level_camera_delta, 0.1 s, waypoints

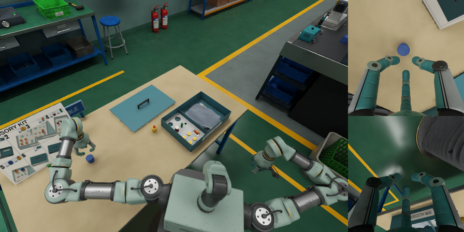R 500 913 407, 0 100 0, -97 0 24, 27, tips 0 -21 146, 19 11 147, -19 11 147. L -452 934 506, -5 100 3, -51 -5 86, 32, tips 0 24 147, 21 -12 147, -21 -12 147. Base. Camera 1062, 4 77 64, 100 -5 0

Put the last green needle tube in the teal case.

R500500500500500500501t500500500i500500500m499500500 L416504462501479502499t500500500i500500500m500500500 B500500500
